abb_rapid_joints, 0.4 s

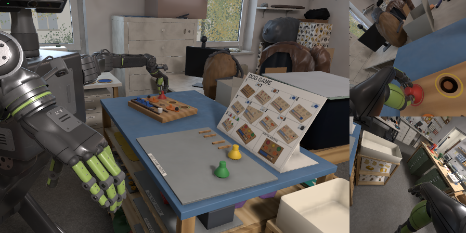R joints 56 72 -17 131 -101 103 -135, 374 -316 259, 0 0 -100, 100 0 0, 96, tips 15 -12 123, 21 106 124, 4 106 125, -13 107 122, -28 104 102. L joints 104 109 -106 50 80 -49 13, 143 878 69, 1 0 -100, -36 -93 0, 17, tips 15 -30 125, 24 -61 125, 6 -63 125, -10 -43 56, -22 -41 51. Torso joints 417. Base. Camera 594 -638 526, -22 91 -36, 97 25 4
T_ROB_R: MoveAbsJ [55.6,72.5,-16.6,130.7,-100.9,102.8,-135.2], vmax, fine, tool0;
T_ROB_R: g_MoveTo 96.0;
T_ROB_R: Set_thumb [14.9,-12.0,123.1];
T_ROB_R: Set_index [21.1,105.6,124.2];
T_ROB_R: Set_middle [3.9,106.3,125.3];
T_ROB_R: Set_ring [-12.5,106.7,121.6];
T_ROB_R: Set_little [-28.1,104.4,102.2];
T_ROB_L: MoveAbsJ [104.5,109.4,-105.6,49.7,80.1,-48.9,13.0], vmax, fine, tool0;
T_ROB_L: g_MoveTo 16.8;
T_ROB_L: Set_thumb [14.7,-30.0,124.9];
T_ROB_L: Set_index [24.2,-60.6,125.4];
T_ROB_L: Set_middle [5.7,-62.9,125.3];
T_ROB_L: Set_ring [-10.0,-43.2,55.8];
T_ROB_L: Set_little [-21.6,-41.5,50.9];
Set_torso [416.9];
Set_base [0.0,0.0,0.0];

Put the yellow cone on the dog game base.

T_ROB_R: MoveAbsJ [55.5,72.6,-16.5,130.6,-100.9,102.7,-135.2], vmax, fine, tool0;
T_ROB_L: MoveAbsJ [104.4,109.5,-105.5,49.8,80.0,-48.9,13.1], vmax, fine, tool0;
T_ROB_L: g_MoveTo 30.1;
T_ROB_L: Set_thumb [14.7,-24.0,124.9];
T_ROB_L: Set_index [24.2,-69.2,125.3];
T_ROB_L: Set_middle [5.7,-69.0,125.3];
T_ROB_L: Set_ring [-10.0,-41.4,61.3];
T_ROB_L: Set_little [-21.2,-39.9,55.8];
Set_base [0.0,0.1,0.0];
